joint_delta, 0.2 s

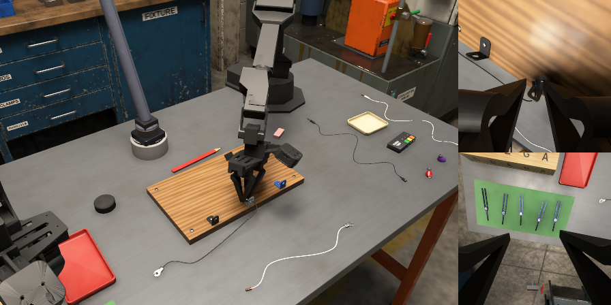R joints 1 -2 93 -2 93 -2, 397 -473 225, -5 -4 -100, -6 100 -4, 66. L joints 58 28 88 0 44 73, 343 19 39, 18 -29 -94, -23 92 -32, 22. Camera 775 -491 683, -55 57 -61, 72 70 1

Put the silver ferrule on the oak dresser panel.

L500500500500500500486
